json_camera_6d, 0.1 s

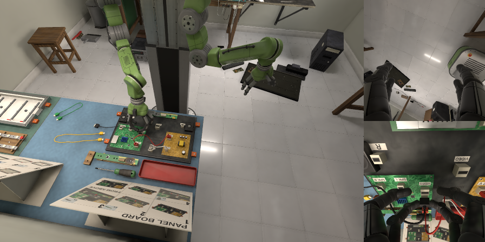R -215 32 885, -6 80 60, 99 13 -7, 44, tips 18 -30 130, 18 30 131, -18 17 145, -18 -17 145. L 402 -184 904, 22 42 88, -95 30 9, 126, tips 18 74 147, 18 -74 147, -18 -74 147, -18 74 147. Base. Camera 825, 1 -55 -83
{"right": {"position": [-0.215, 0.032, 0.885], "rotation": [0.131, -0.586, 0.800, 0.989, 0.129, -0.068], "gripper": 0.044, "thumb": [0.018, -0.030, 0.130], "index": [0.018, 0.030, 0.131], "middle": [-0.018, 0.017, 0.145], "ring": [-0.018, -0.017, 0.145]}, "left": {"position": [0.402, -0.184, 0.904], "rotation": [0.227, 0.858, -0.460, -0.950, 0.300, 0.091], "gripper": 0.126, "thumb": [0.018, 0.074, 0.147], "index": [0.018, -0.074, 0.147], "middle": [-0.018, -0.074, 0.147], "ring": [-0.018, 0.074, 0.147]}, "base": [0.000, 0.000, 0.000]}

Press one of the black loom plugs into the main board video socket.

{"right": {"position": [-0.215, 0.035, 0.889], "rotation": [0.131, -0.609, 0.783, 0.989, 0.130, -0.065], "gripper": 0.044, "thumb": [0.018, -0.030, 0.130], "index": [0.018, 0.030, 0.130], "middle": [-0.018, -0.001, 0.138], "ring": [-0.018, 0.001, 0.138]}, "left": {"position": [0.402, -0.184, 0.904], "rotation": [0.227, 0.859, -0.460, -0.950, 0.300, 0.091], "gripper": 0.126, "thumb": [0.018, 0.074, 0.147], "index": [0.018, -0.074, 0.147], "middle": [-0.018, -0.074, 0.147], "ring": [-0.018, 0.074, 0.147]}, "base": [0.000, 0.000, 0.000]}
